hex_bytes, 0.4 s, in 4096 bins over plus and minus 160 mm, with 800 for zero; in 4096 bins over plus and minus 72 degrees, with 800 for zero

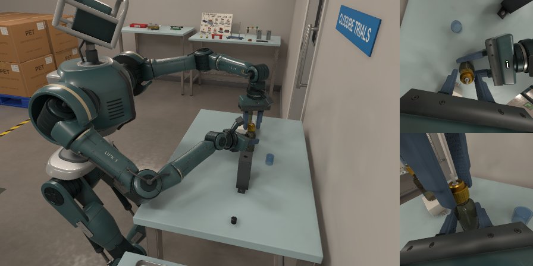R 216 552 988, 73 30 61, 64 1 -77, 39. L 210 492 984, 0 100 0, -99 0 -15, 40. Base. Camera 1456, 1 47 88, 100 -2 0

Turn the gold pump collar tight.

800800800800800800B718067F87FF8008007F8B16800800800
